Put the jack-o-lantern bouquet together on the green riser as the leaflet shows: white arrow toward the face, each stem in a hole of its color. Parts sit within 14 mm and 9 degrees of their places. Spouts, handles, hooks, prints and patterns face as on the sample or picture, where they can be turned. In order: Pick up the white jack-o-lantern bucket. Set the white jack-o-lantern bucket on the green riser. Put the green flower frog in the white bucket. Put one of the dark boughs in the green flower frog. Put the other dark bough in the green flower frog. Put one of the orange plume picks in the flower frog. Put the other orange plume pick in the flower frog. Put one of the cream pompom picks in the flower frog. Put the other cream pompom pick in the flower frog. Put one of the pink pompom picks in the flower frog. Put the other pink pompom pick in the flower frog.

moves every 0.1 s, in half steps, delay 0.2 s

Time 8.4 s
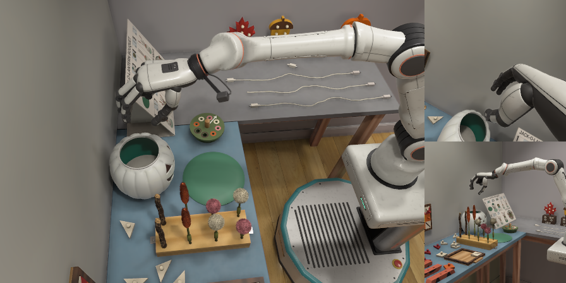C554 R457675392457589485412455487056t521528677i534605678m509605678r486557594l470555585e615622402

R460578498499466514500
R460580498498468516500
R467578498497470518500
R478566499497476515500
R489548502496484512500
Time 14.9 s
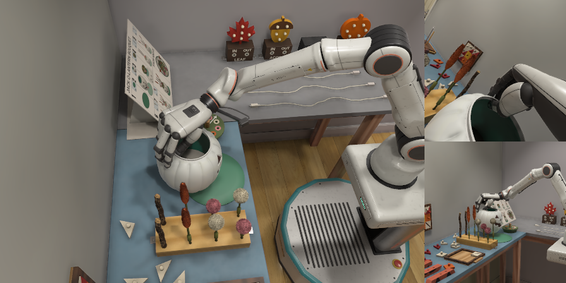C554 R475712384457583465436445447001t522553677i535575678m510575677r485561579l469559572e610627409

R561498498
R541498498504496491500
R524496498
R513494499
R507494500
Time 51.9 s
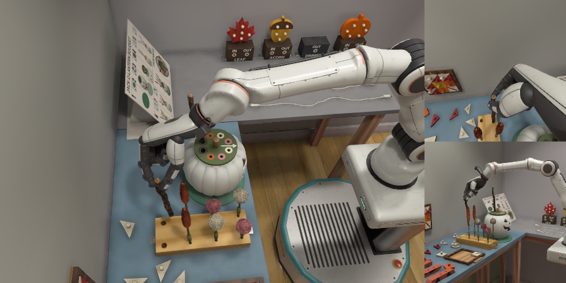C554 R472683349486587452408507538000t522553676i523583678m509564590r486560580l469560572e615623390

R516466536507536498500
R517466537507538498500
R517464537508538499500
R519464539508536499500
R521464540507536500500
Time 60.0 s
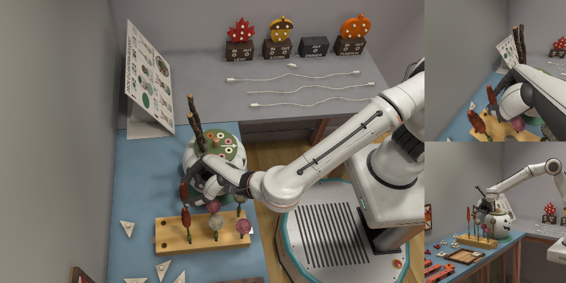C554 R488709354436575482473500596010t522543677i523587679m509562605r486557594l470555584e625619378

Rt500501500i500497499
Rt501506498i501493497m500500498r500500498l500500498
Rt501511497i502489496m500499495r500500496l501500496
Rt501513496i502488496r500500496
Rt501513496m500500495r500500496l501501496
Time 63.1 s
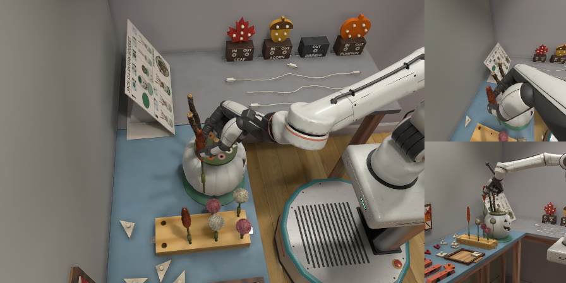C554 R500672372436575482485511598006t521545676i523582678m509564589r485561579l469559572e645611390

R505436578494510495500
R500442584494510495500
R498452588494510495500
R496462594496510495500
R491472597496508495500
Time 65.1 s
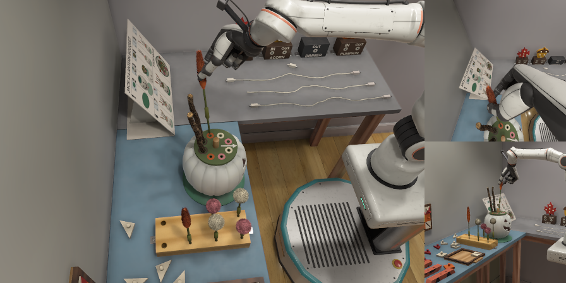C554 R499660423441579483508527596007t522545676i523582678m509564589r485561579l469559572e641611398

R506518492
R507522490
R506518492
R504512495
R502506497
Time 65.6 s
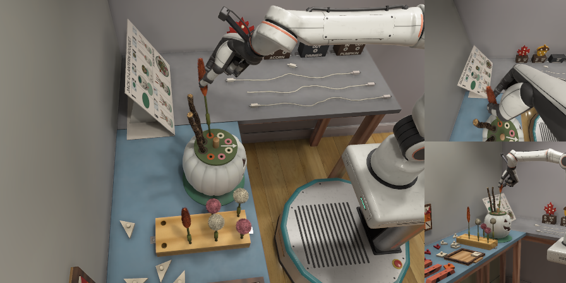C554 R500666421441579483509527596007t522545676i523582678m509564589r485561579l469559572e643611398

R503502500
Rt503513497
hold
Rt502510498i501491498
R503500500t500503499i500497499
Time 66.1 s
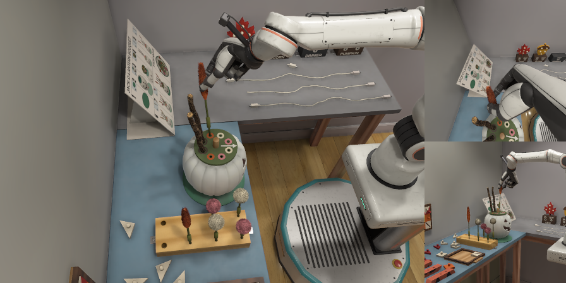C554 R500668420441579483509527596007t522545676i523582678m509564589r485561579l469559572e643611398

R503502500t499499500i500501500
Rt500498500
Rt500498500i500502500
Rt500498500i500502500
Rt500495500i499507500m500499502r500499502l500499502
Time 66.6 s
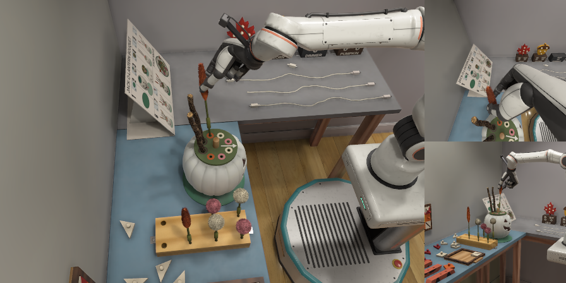C554 R500668420441579483509527596009t522544677i523584678m509564589r485561579l469559572e643611398

Rt500494500i499510500m500500503l500500504
Rt500496500m500498510r500497508l501497507
Rt500499500i499505500m500499506r500498506l501498504
Rm499499510r500499504l501497507
Rm499500507r500498505l501499506
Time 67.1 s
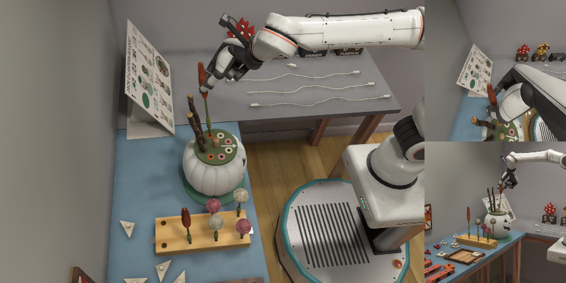C554 R500668420441579483509527596020t521537677i522594678m510563593r486559583l469558576e643611398

R504496501t500498500i500502500m499500507
R515480503t500493500i500507500r500498504
R529464504m500500503r500500503
R541462485506496502500r500501502
R541474458510492503500t500498500m500500501r500501502
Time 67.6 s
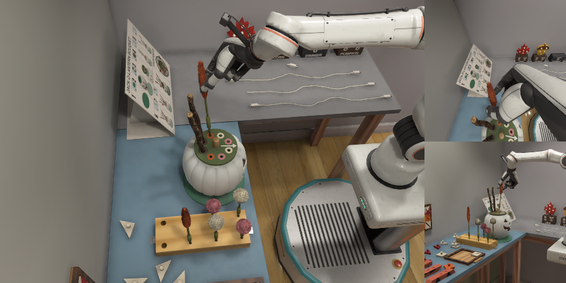C554 R501667421441579483509527596023t521536677i522598679m509562604r486556591l469556584e644611398

R526502430510490503500r500501501
R508532411509490504500
R495548405508490503500
R491548404506490502500
R491546407503490502500
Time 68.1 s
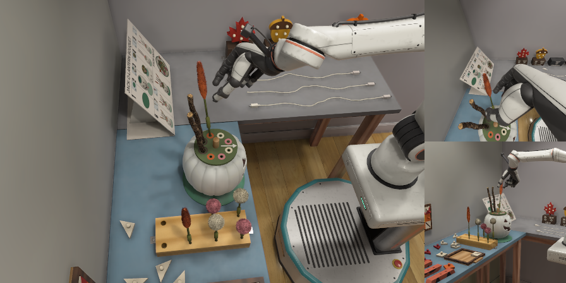C554 R508664407440579485502520598030t521531677i522603679m509562606r486557594l470556585e653609396

R491546407503490502500
R491546407505488504500
R491544404505488504500
R492540405505488504500
R492538405505488506500
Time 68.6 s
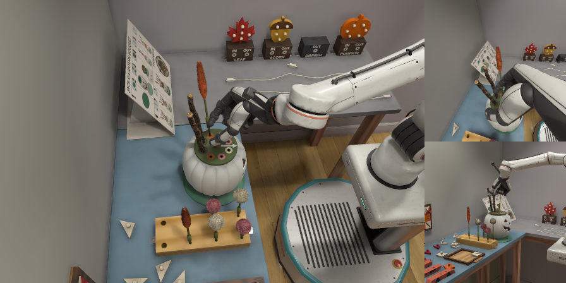C554 R506678381440578485492513599030t521531677i522603679m509562606r486557594l470556585e648610392

R494536404505488506500
R491538407505488506500
R484542409505486506500
R479548417507486508500
R477546436505488506500
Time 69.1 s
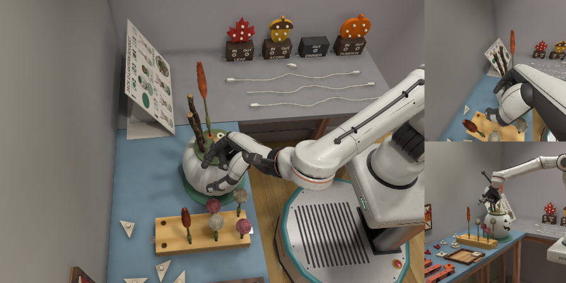C554 R503689354437576484482506598030t521531677i522603678m509562606r486557594l470556585e639613384

R481538459502492504500
R489522482502494501500
R495508494
R500500500
R502498501499500502500
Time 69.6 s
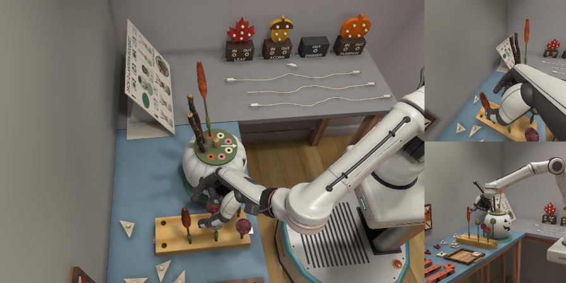C554 R497700338436575483473500596030t521531677i522603678m509562606r486557594l470556585e630618375

hold
R502498504
R499500504t500503500i500496500
R487516498t500505500i500494500
R473532493t500505500i499493500
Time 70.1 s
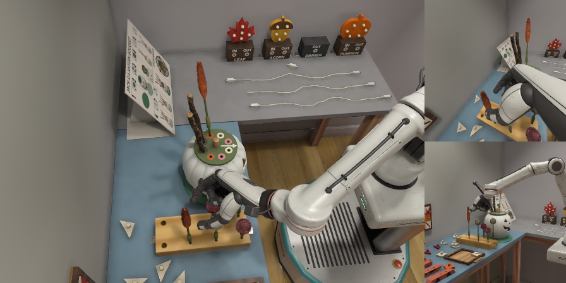C554 R497700338436574482473500596030t521531677i522603678m509562606r486557594l470556585e630618375

R470536493t500504500i499493499
R478526496t500504500i500493499
R488514499t500504500i500493500
R493506500t500504500
Rt500504500i500495500
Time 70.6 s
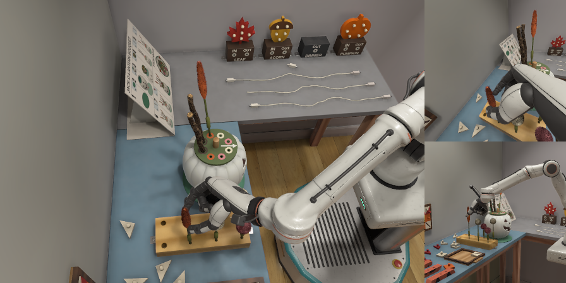C554 R491708336436575482473500596020t522537677i521594678m509562605r486557594l470556585e624622371

Rt500504500i501493500
Rt500505500
Rt500505500i501494500
Rt499505500i500494500
Rt500502499i500496499
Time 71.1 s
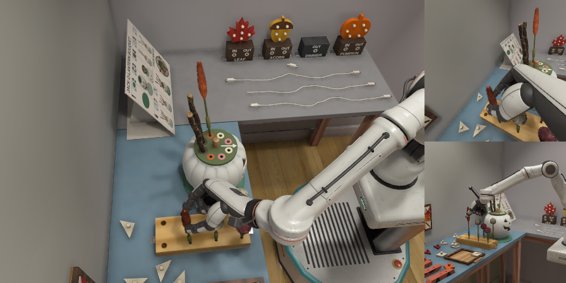C554 R490709336436574482473500596009t522543677i523585679m509562606r486557594l470556585e622623370

Rt500506498i501492497m500500497r500500498l501500498
Rt501511496i502489495m500499495r500500496l501500496
Rt501513496i502488496m500500495r500500496
Rt501514496m500500495r500500496l501501496
Rt501513497m500500495r500500496l501501496
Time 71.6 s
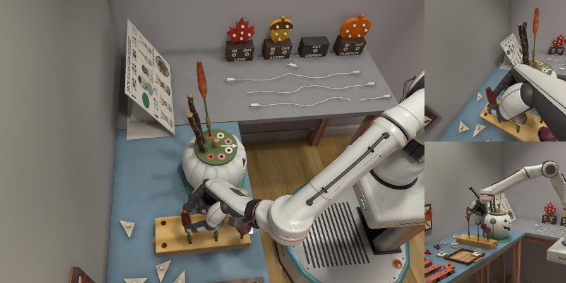C554 R490709336436574482473500596006t522544676i523582678m509562603r486557592l470556583e622623370

R502488504r500501496
R502474504i502488496m500500496r500501496l500501497
R503456502m500500496r500501496l500501497
R503446502
R503448502m500500496r499501496l500501497
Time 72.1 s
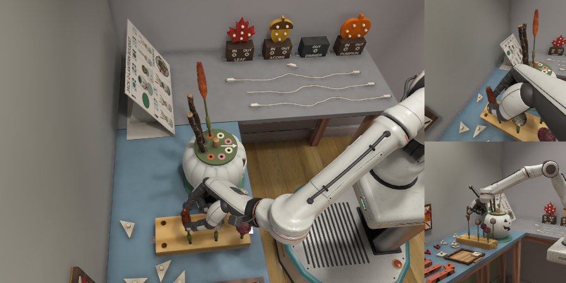C554 R490706336436574482473500596005t521545676i523582678m509562597r486557585l470557577e623622371

R500458503
R500476503m500501496r499502498l500501498
R500488503
hold
R503496502t502512497m500501499r500502499
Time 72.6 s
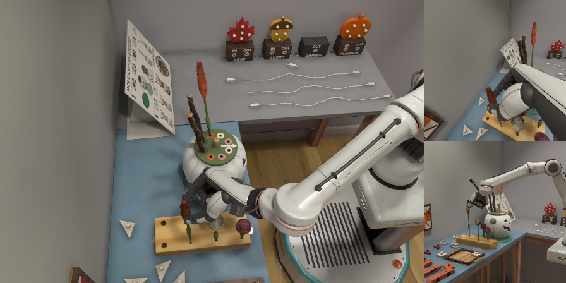C554 R490696336436575482473500596006t521545676i523582678m509562591r486558581l469559573e626621373

hold
hold
R508462526507504498500
R517426552514508498500
R520410564517510497500
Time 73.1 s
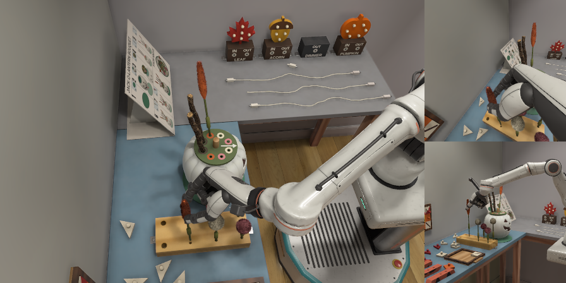C554 R490695336436574482473500596007t522545676i523582678m509564589r486561580l469559573e626620373

R518418563518510496500
R516416559518510496500
R519414556517510497500
R518412557517510497500
R518420557515510496500
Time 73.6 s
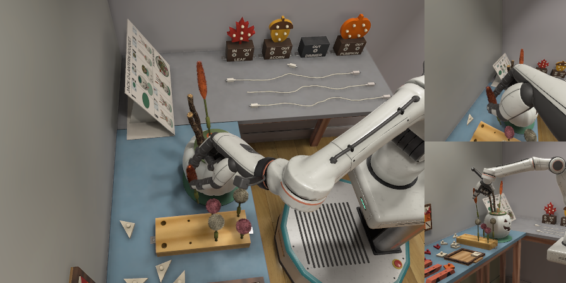C554 R494674351438578498480486597007t522545676i523582678m509564589r486561580l469559573e631617378

R515446553515510496500
R514472545514510498500
R509496529510506497500
R505504514506504499500
R502504507
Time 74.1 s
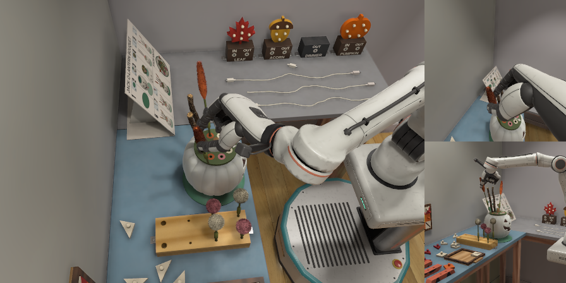C554 R498657366441579514487474596007t522545676i523582678m509564589r486561580l469559573e634615380

hold
hold
hold
R509504509503500502500
R514510515505498504500
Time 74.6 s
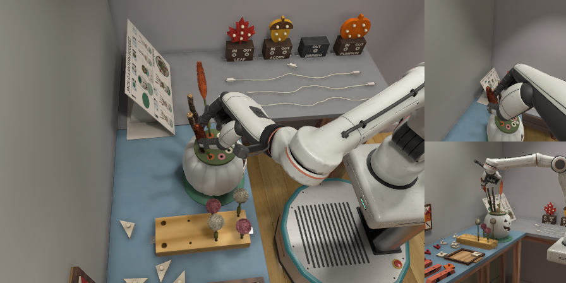C554 R499658368441579517488471595007t522545676i523582678m509564589r486561580l469559573e633615380

R511512513
R506512509
R504516508
R506518509
R506520512
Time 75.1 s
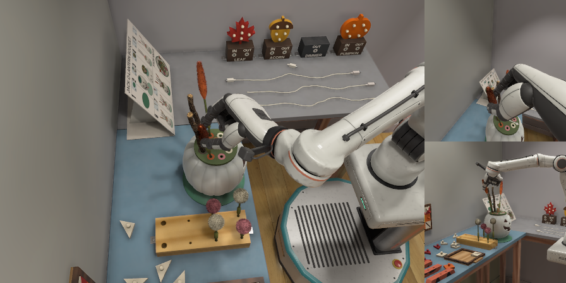C554 R500662370440578518488469594007t522545676i523582678m509564589r486561580l469559573e636614382

R506520512
R506518509
R504512505
R502506504
hold
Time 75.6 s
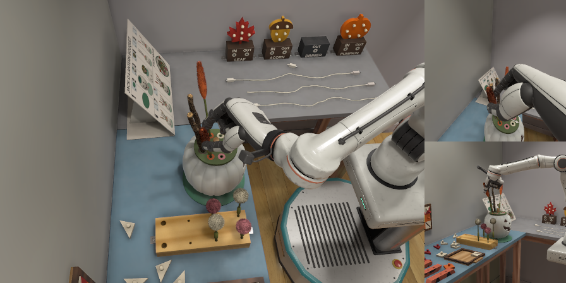C554 R501667372440578518488469594007t522545676i523582678m509564589r486561580l469559573e637614383

R503498502
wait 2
R503500502t502509498i501491497
Rt500503499i500497499
R502500504t500499500i500501500
Rt500499500i500501500
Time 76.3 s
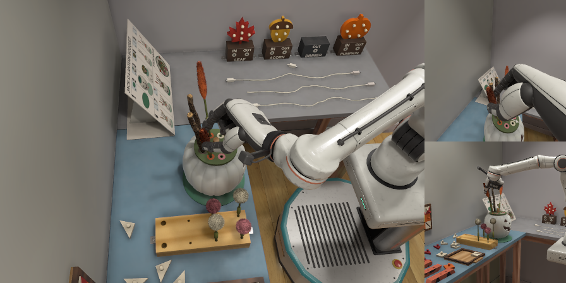C554 R501668372440578518488469594007t522545676i523582678m509564589r486561580l469559573e637614383

Rt500498500i500502500
Rt500498500i500502500
Rt500494500i499508500m500499502r500499502l500499502
Rt500493500i499511500m500500503r500498506l500500504
Rt500496500m500498510r500498505l500499505
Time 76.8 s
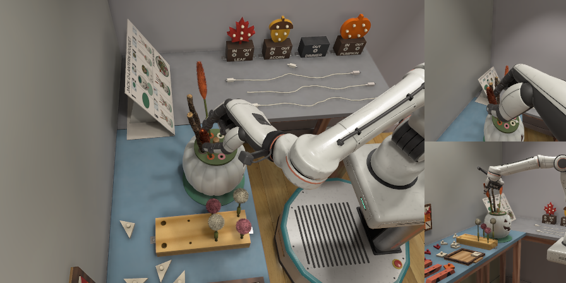C554 R501668373440578518488469594011t521542677i523584678m509564589r486561580l469559573e637614383

Rt500499500m500499506r500498509l502496506
Rt500501500m500499510l501497505
R504496501t500499500i499501500m500500507r500499506l501499505
R514482498t500494500i500507500m500500507l500500504
R529468494t500488500i500512500r500500503
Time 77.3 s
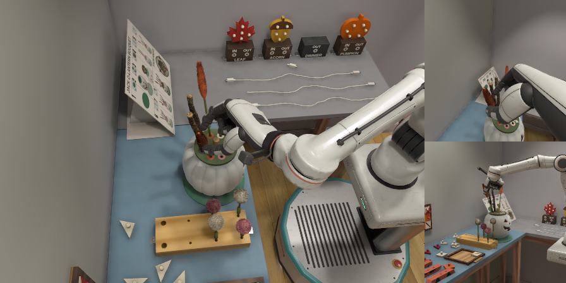C554 R501668373440578518488469594021t521537677i522596678m509562598r486557590l470555580e637614383

R544476477t500487500i500512500
R548502461502500501500
R539540449502498501500t500496500
R527572443m499500501
R519588440500498500500
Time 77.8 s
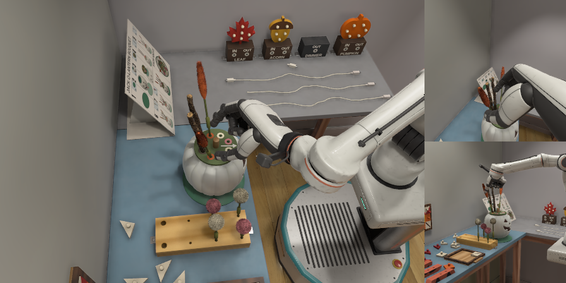C554 R509665367440578518488469594040t521524677i522609678m509562605r486557594l469555584e641612383

R519586440
R520582438498498499500
R523580435498496499500
R523578435
R518578439500496500500
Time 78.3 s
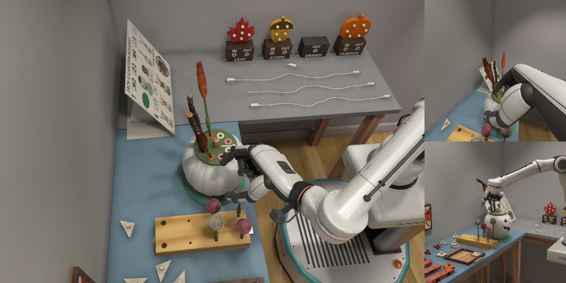C554 R515686351439577518487468594042t521523677i522609678m508562606r486557594l469555584e636616375

R506568455
R494556474498496499500
R491532491
R496514499
R499504502
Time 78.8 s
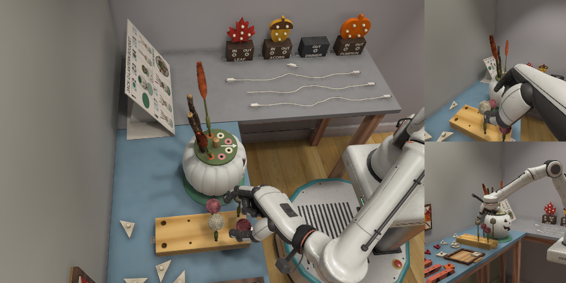C554 R518706336438576517485467593042t521523677i522609678m508562606r486557594l469555584e630622363

hold
hold
hold
hold
R488516506t500503500i500497500
R476534510t500506500i500494500
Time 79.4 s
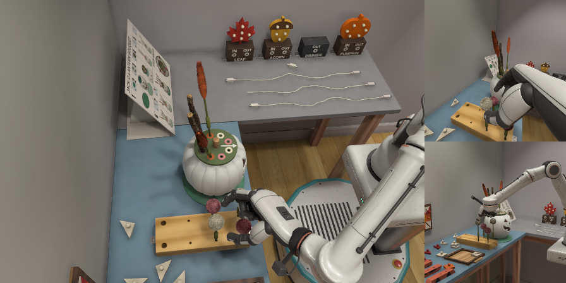C554 R517709336438577516484468593042t521523677i522609678m508562606r486557594l469555584e629623363

R471538509t500506500
R477526508t500505500i500494500
R485516507t500505500i500494500
R494508505t500504500i500494500
Rt500504500i499493499
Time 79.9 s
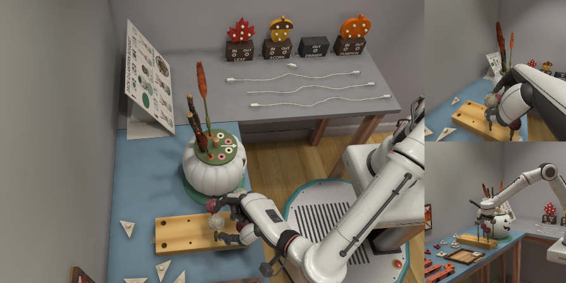C554 R511716337438577516484468593033t521529677i522604679m508562605r486557594l469555584e624627360

Rt500504500i499493499
Rt500504500i499494500
R502498501t500504500i500495500
Rt500504500i500495500
Rt500505500i500494500
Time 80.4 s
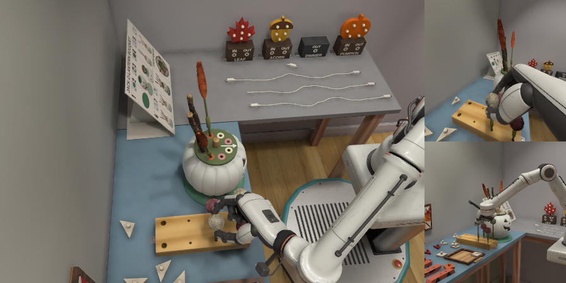C554 R510717338438577516484468593022t521535677i521595678m508562605r486557594l469555584e623627360

Rt500501500i500498500
Rt500505499i500494498m500500499r500500499l501500499
Rt500509498i501490497m500499495r500500496l501501496
Rt501513497i502488497
Ri502489497m500500495r500500496l501501496
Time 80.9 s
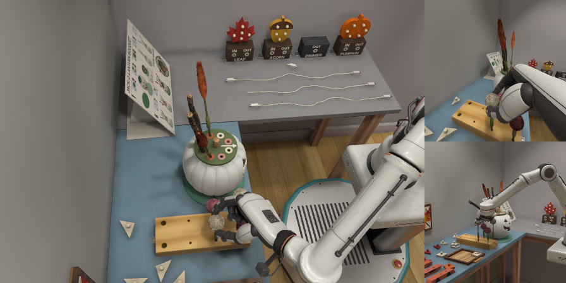C554 R510717337438577516484468593019t521537677i522592679m508562605r486557594l470555584e623627360

R503488502t501514497i502487497m500500495r500500496l501501497
R503474502r500500496l501501497
R500456503m500500496r500501496l500501497
R500446503m500500496r500501496l500501497
R502448504
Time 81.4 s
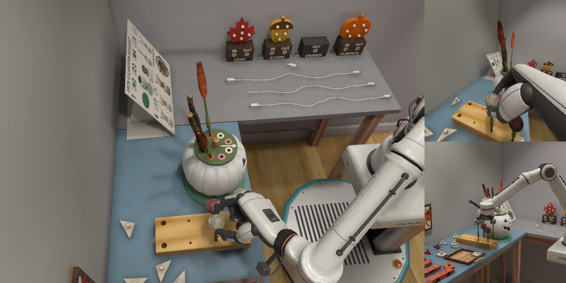C554 R510715337438577516484468593017t522538677i522591678m509561598r486557587l470557578e624626361

R503458502m500500496r499501496l500501497
R502476501m500501496l500501497
R502488501
Rm500502498r500502498
R500498503500500503500
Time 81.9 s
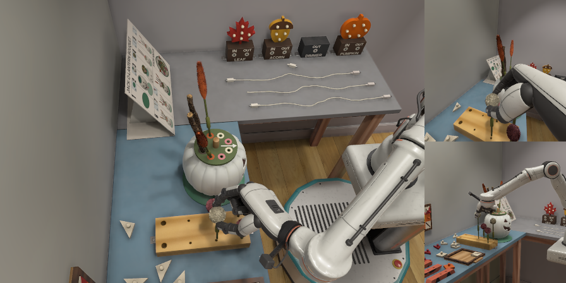C554 R510704337438577516484468593017t522538677i522591678m509562592r486558581l469559574e627623364

hold
hold
R523468519500502503500
R543438539498504506500
R547426551499506509500
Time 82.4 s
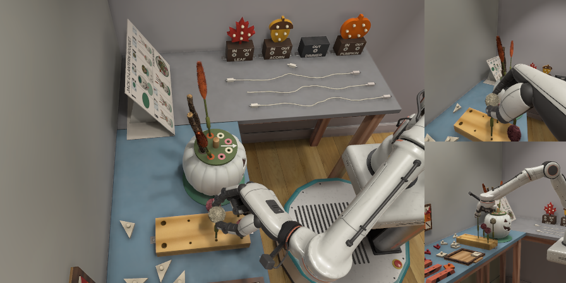C554 R510703337438576516484467593018t522538677i522591678m509564590r486560580l469559572e627624363

R539430556500508510500
R532434558502508511500
R528434563503508512500
R525438568505510511500
R525442570505510511500
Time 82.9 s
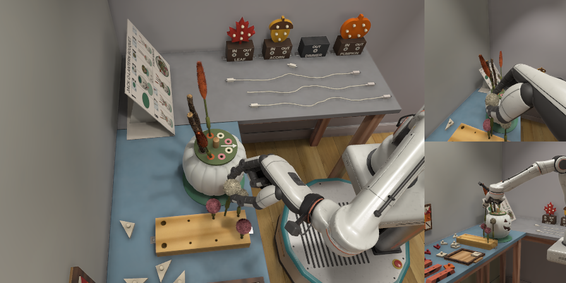C554 R520685350432571519491467594018t522538677i522591678m509564590r486560580l469559572e640615376

R527444574505508511500
R528446577505508511500
R528454580505510511500
R527462579505510511500
R522478568507508510500
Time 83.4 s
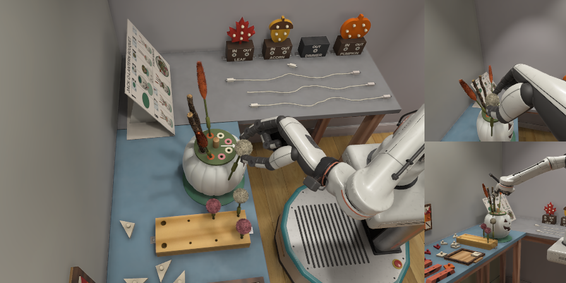C554 R527669369427563525500463593018t522538677i522591678m509564590r486560580l469559572e651610388

R514496552507508508500
R506506529504508505500
R501508513
R499506504502502501500
hold
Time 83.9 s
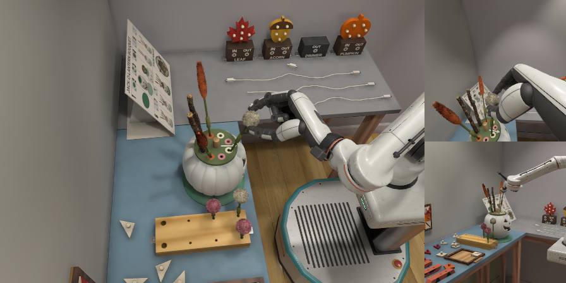C554 R532664385424556532509460591018t522538677i522591678m509564590r486560580l469559572e658609394

hold
hold
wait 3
R499498502
hold
hold
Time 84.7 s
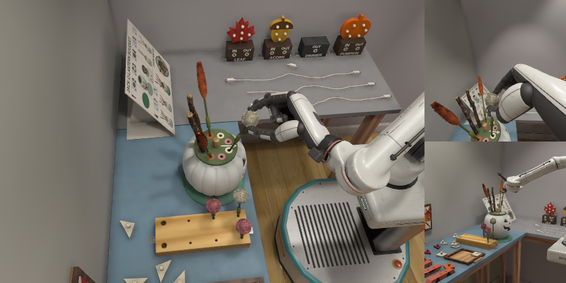C554 R531665386424556533510459591018t522538677i522591678m509564590r486560580l469559572e657609394

hold
R506508512502500501500
R510516520
R507518515
R500516507499500502500
R496518505
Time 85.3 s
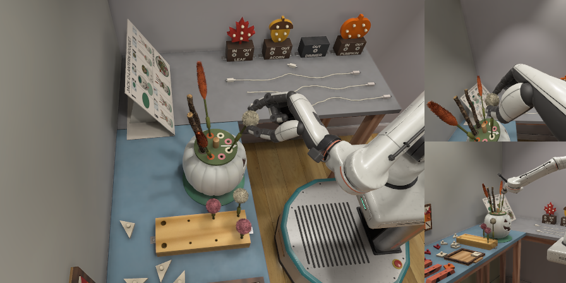C554 R532667388424555534510458590018t522538677i522591678m509564590r486560580l469559572e658609394

R496518505
R495522504
R493524502
R495520504
R498514503
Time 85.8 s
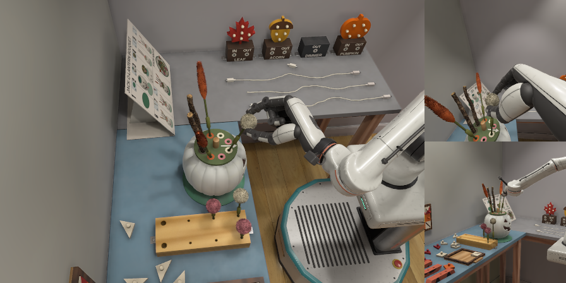C554 R531672389423554534511459591018t522538677i522591678m509564590r486560580l469559572e656609393

hold
hold
hold
hold
Rt502514497m500500499r499501499
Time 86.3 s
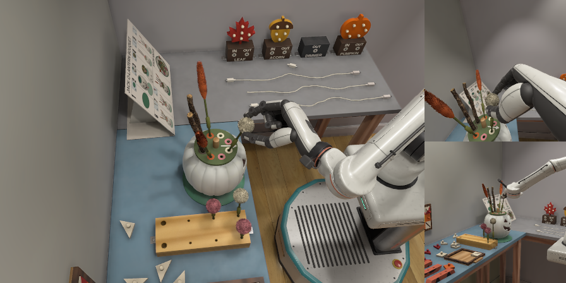C554 R530676389423554534511459591018t522538677i522591678m509564590r486560580l469559572e654609392

R500500503t501507499i500494499r500501500
R500502503t499500500i500499500m500500501r500499500
Rt500499500i500501500m500500501r500499500
Rt500498500i500501500
Rt500498500i500502500
Rt500497500i500503500
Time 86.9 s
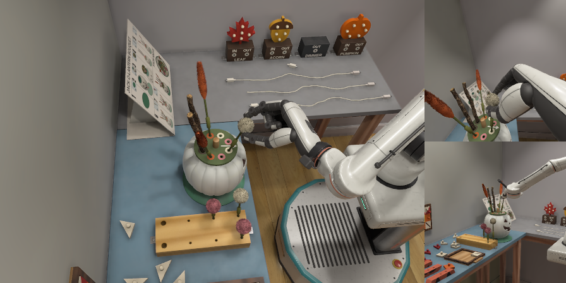C554 R530676389423555534511459591020t521537677i522592679m509564590r486560580l469559572e654610392

Rt500493499i500509499m500500503r500500504l501498504
Ri500510499m500496506r500499505l500498504
Rt500497500m500498510r500496507l501497505
Rm500500509r500498508l501498506
R508494499t500496500i499504500m500501509l500500505
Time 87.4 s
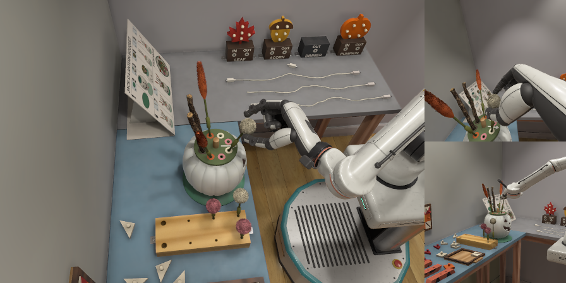C554 R530676389423555534511459591030t521530676i522600678m509563593r486559583l469557575e654610392

R523484492t500493500i499506500r500501505l500500504
R540478482500500497500m500500503r500500503l500500503
R554478473499498494500i500503500m500500501r500500503
R553500462496494492500l501500502
R536538454494494488500
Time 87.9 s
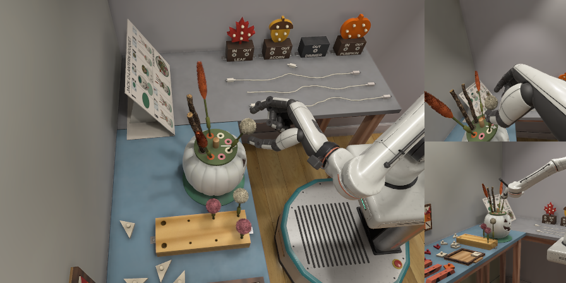C554 R535673387424555534510459591040t521524677i521609678m509562605r486557592l469556583e657609394

R518566449496492485500
R502576447496492485500
R496574445495492486500
R490570443495490486500
R482568443495490484500
